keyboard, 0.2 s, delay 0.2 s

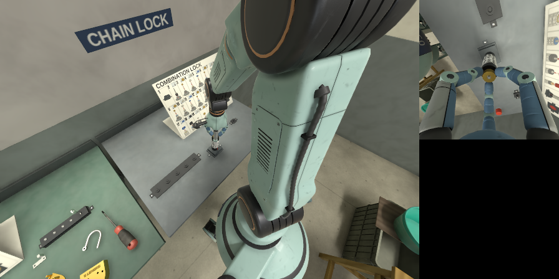R 28 536 404, 1 100 0, 6 0 100, 26, tips 0 -21 146, 18 10 146, -18 10 146. Base. Camera 672, 0 82 58, 100 0 0

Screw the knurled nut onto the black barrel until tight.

> q25 j1 x1
